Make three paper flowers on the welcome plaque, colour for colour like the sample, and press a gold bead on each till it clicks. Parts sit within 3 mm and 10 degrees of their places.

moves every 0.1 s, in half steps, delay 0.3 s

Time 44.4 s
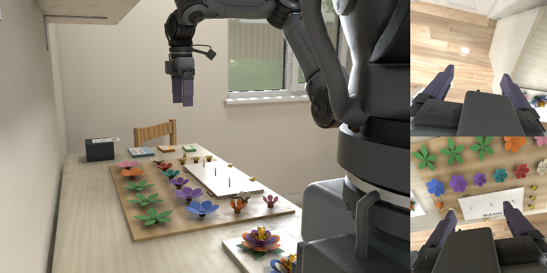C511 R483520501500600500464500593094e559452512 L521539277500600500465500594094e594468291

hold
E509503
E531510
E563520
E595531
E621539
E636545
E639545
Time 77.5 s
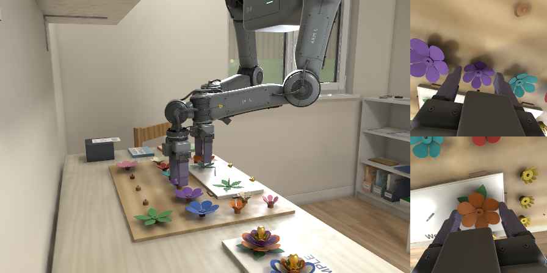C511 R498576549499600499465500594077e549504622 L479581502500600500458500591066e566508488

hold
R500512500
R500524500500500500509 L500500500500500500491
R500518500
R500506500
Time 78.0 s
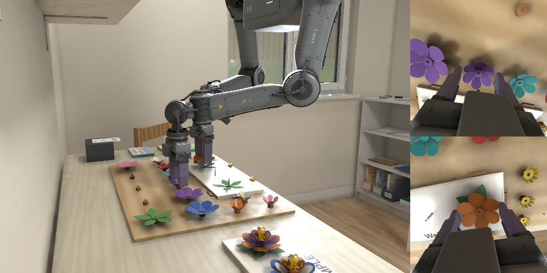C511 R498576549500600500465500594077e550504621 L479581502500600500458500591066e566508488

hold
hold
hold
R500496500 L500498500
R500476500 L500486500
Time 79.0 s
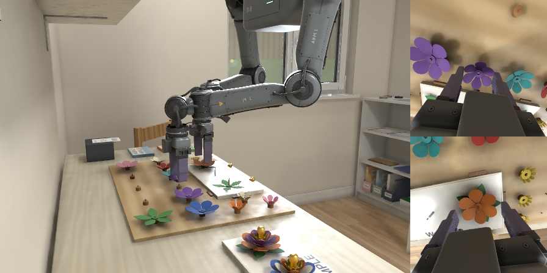C511 R497573550500600500464500593086e550504620 L479576502500600500458500591057e567508488

R404500505500480500500 L524496560500524500500
R400502505500478500500 L531502576500528500500
R399502507501478503500 L533502583500530500500
R397500506501480503500 L532502585500530500500
R399500507500480500500 L532504585501530498500
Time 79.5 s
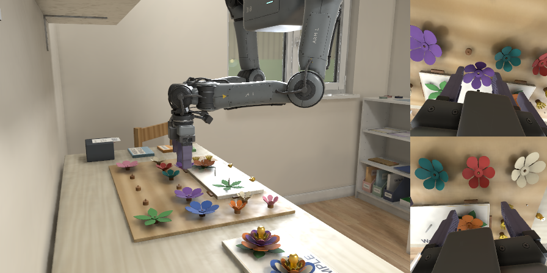C511 R476571550501600500450501587086e547507607 L484570513500600500471500596057e569508486

R400500505500478500500 L533504583503530499500
R400500505500478500500 L533502583502530501500
R401500508499480502500 L532502580500528500500
R412502507499480502500e410480494 L525502565500524500500
R427504507500482500500e419476499 L517500547500518500500
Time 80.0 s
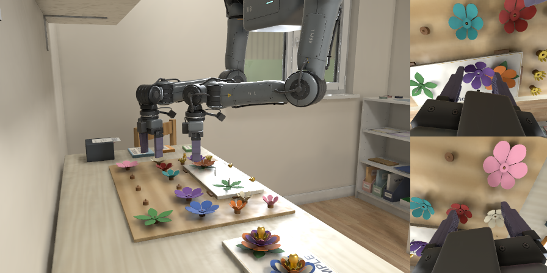C511 R448571552501600500433500574086e527508595 L493571536500600500500500600057e569508488

R450516503500490500500e443482504 L511500523
R475528499
R491522501
L500500500
hold
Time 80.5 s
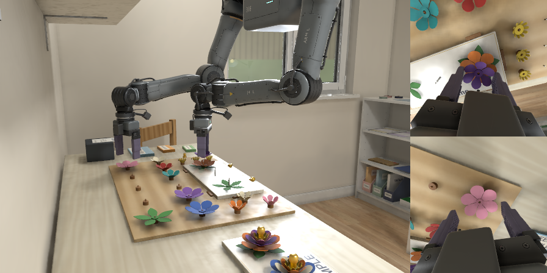C511 R428574553500600500423500564086e505503593 L498571549499600499516501599057e567508492

hold
hold
hold
R500506500 L500506500502500505500
R500510500 L502512501502498511500
R503514499 L503516499
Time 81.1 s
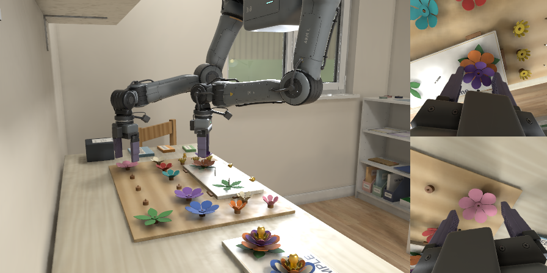C511 R427576553500600500423500564086e503503594 L498571549500600500516500599057e567508492

R501514498 L500516500
R499514502 L497510501
R500512500 L500506500
R501512498 L498504499500500496500
R500510500 L500504500497500490500
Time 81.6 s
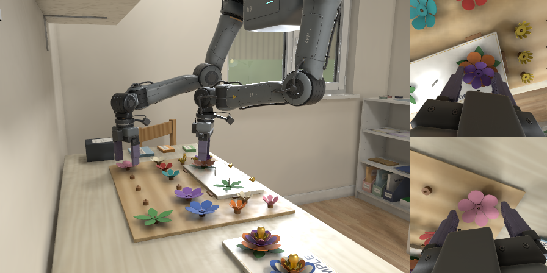C511 R427579553500600500423500564086e502502594 L498574549495600500515500599057e569508490

L499502502498500493500
hold
R501500498
hold
hold
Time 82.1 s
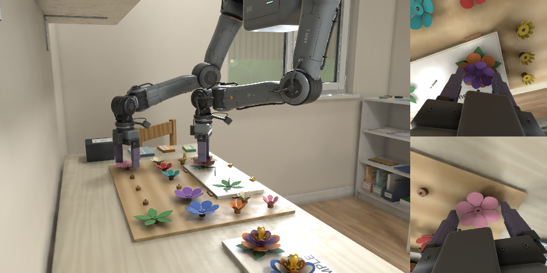C511 R428581554500600500423500564086e501502595 L498575550499600500515501599057e567508493

L500508500
R500500500500500500490 L500516500501500498509
L500512500
hold
hold
hold
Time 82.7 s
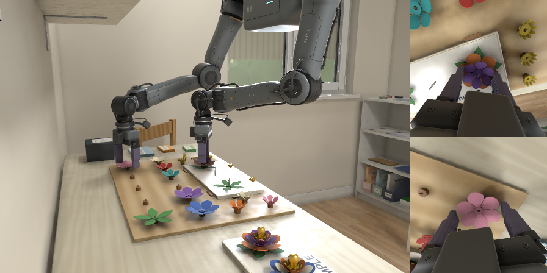C511 R428581553500600500423500564086e501502595 L498577550500600500515500599057e567508493

hold
R500498500 L501496498
R500484500 L500478496
R501466498 L497462490500500500506
R507454494 L492468471
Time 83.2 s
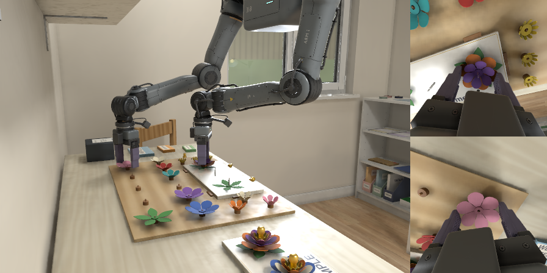C511 R428581553500600500423500564077e501502595 L498578550500600500515500599066e567508494

R517450489 L487482448500498500500
R539468476500506500500 L484494423500496500500
R559488462500512500500 L478500411500494500500
R575500454500514500500 L479502402498494499500
R582502447502514501500 L477500402500494500500
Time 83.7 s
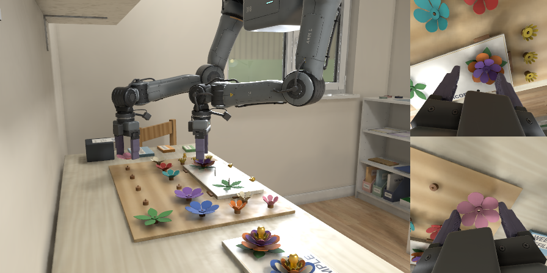C511 R429572552500600500423500564076e506504592 L496571543500600500514500599072e569508490

R584502446500514500500 L476502399500494500500
R586502447501514498500 L478502400
R586502447501514498500 L475500401499496502500
R584502446500514500500 L475502401499494502500
R584502446500514500500 L477502402498494499500
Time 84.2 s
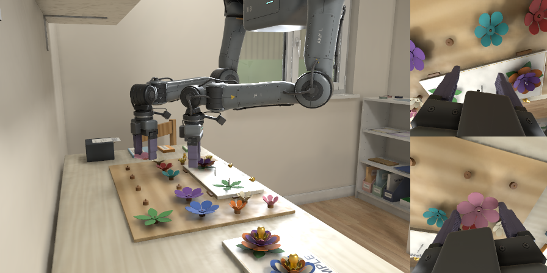C511 R449570540499600500432500573076e520507592 L490571516500600500509500600072e575509485

R584502446498514499500 L477500402498494499500
R584502446498514499500 L475500401500494500500
R584502446500514500500 L476502399500494500500
R584502448500514500500 L475500401500494500500
R584502446500514500500 L475500401500494500500
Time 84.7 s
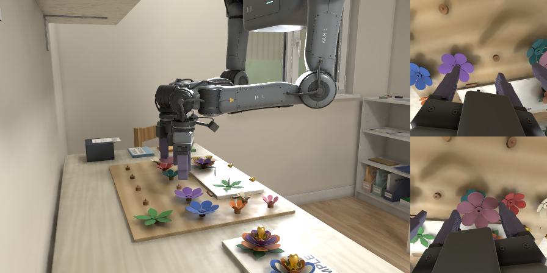C511 R473571525500600500443500582076e529509594 L484571489500600500504500600072e574509484

R586502447500514500500 L475500401
R584500446498514499500 L477500402497496501500
R582500446499514497500 L480502411497494501500
R581502449501512498500 L483506425500494500500
R567502459500510500500 L487516448
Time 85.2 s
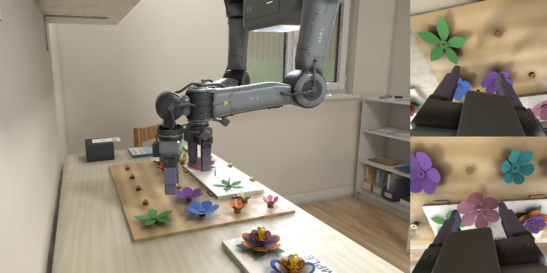C511 R497571510499600500454499589076e531509593 L477572461500600501499499600072e565508481

R548500469500508500500 L493526472
R527500485 L499520491
hold
hold
L499502502
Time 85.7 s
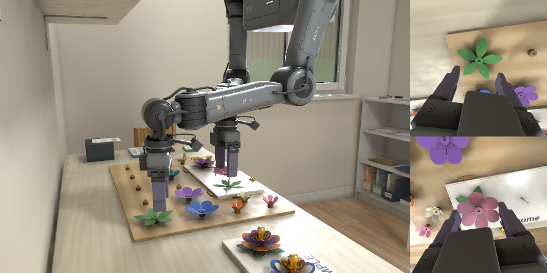C511 R516572498500600500465499594076e531508586 L473575444500600501496499600072e557506475

hold
L500500500
hold
hold
R500504500498500506500 L500506500
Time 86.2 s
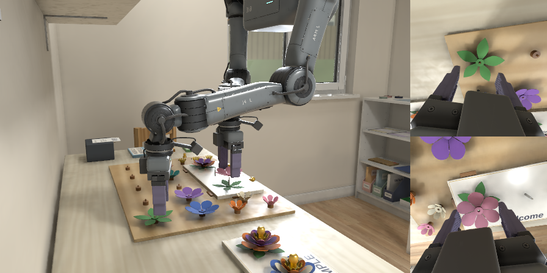C511 R517572497500600500465500594076e532508586 L473576444500600500496500600072e557506475

R502512501496502509500 L500514500
R502516501497502507500 L500518500
R500516500 L500518500
R498512499 L500518500
L500516500
R500502500502498494500 L500514500
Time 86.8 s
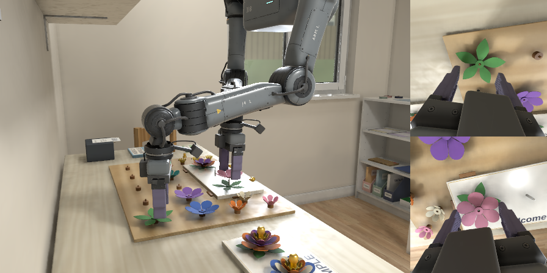C511 R518574497495600499466500594076e529508587 L473579444500600500496500600072e556506475

R500504500504498491500 L500510500
R500504500503500493500 L500506500
hold
hold
hold
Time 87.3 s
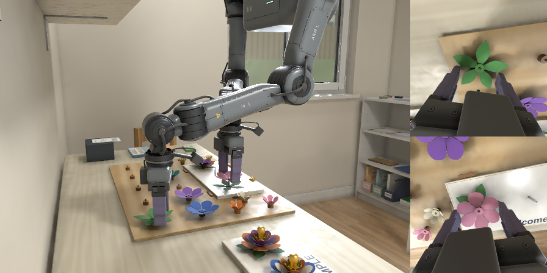C511 R517575497499600500465500594076e531508586 L473583444500600500496500600072e556505474

R500488500
R500476500
R500480500
hold
hold
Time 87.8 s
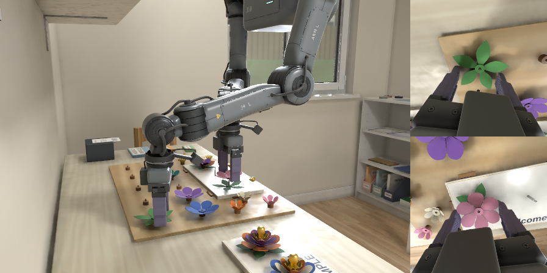C511 R517574497500600500465500594076e531508586 L473583444500600500496500600072e556505474

hold
R501506498498500506500
R503512499496500509500
R501516503497500507500
R500516500
R501512498
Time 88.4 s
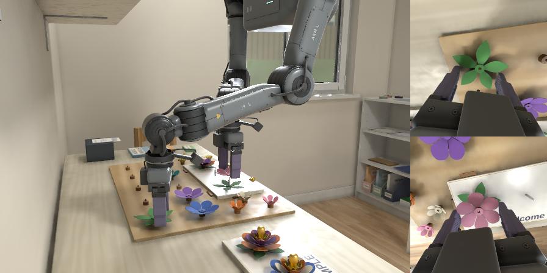C511 R517573497498600500465500594076e531508586 L473583444500600500496500600072e556505474

hold
hold
R499500502
hold
R498502499
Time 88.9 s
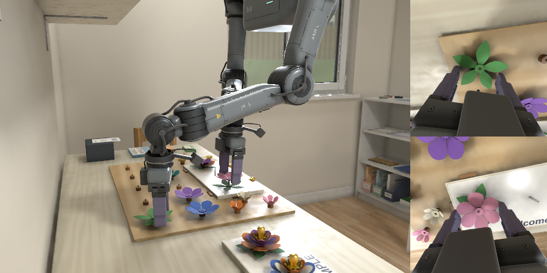C511 R518576497495600498465500594076e529508587 L473583444500600500496500600072e556505474

R499502497502498494500
R500502500504498491500
R502502501503500493500
hold
hold
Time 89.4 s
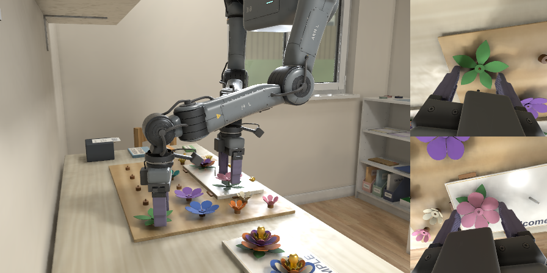C511 R517576497498600499465500593076e530508587 L473583444500600500496500600072e556505474

R500512500
R500522500500500500510 L501500498500500500481
R500516500
hold
hold
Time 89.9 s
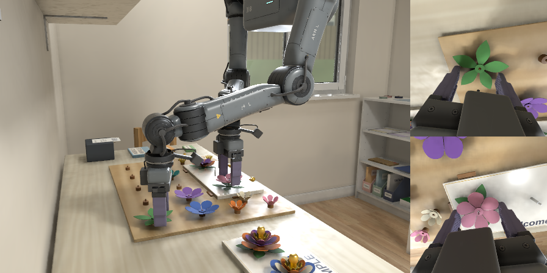C511 R518578497500600500465500594076e531508585 L473583444500600500496500600072e556505474

hold
hold
R500496500 L500498500
R500476500 L500482500500500500490
R497456503500500500480 L501464503
R484456513500496500500 L503452510
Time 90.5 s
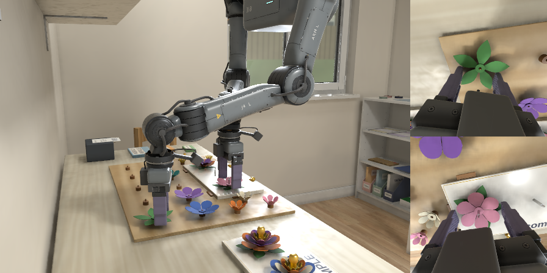C511 R518580497500600500465500594086e531508585 L473583443500600500496500600061e556505474

R468472529500492500500 L509450522
R448488547500486500500 L522468549
R435498559500482500500 L533490570
R428502567500480500500 L542502586
R423502567500480500500 L546504592
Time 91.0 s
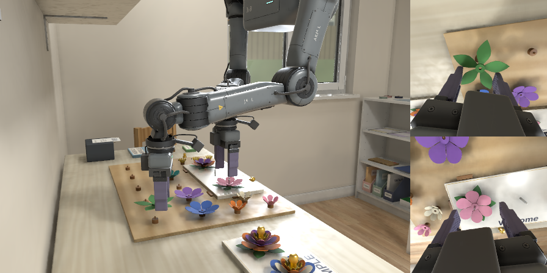C511 R514571500500600500462500592072e532508589 L474573446500600500496500600060e559506476

R423502569502480501500 L546502594
R421502568502478501500 L546502594
R421502568500478500500 L546502594500498500500
R423500567499480502500 L546504594
R423502567499480502500 L546504594
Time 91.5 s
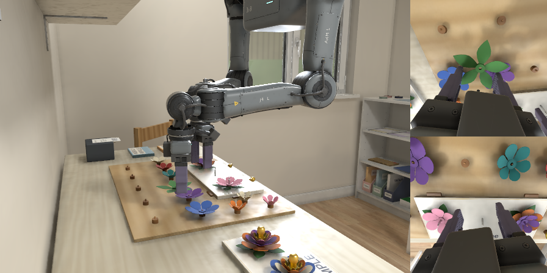C511 R494571518500600500445500584066e534509598 L486572469500600500496500600060e575509483

R423502567500480500500 L546502594
R431502559500480500500 L546500594
R443504549502480501500 L546502594
R459516534 L544502593
R478528519 L543502591
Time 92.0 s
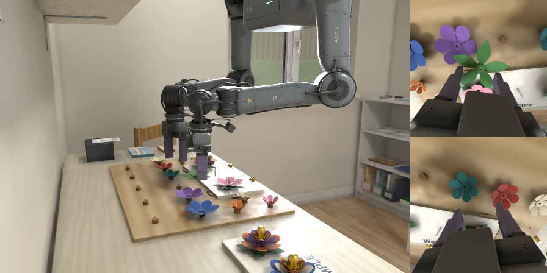C511 R472571537500600499429501571066e536509599 L498573495500600500495500600060e588508482

R493520508500500500500e482498508 L538502576
R499506502 L528502556
L513500528
L505500510
hold
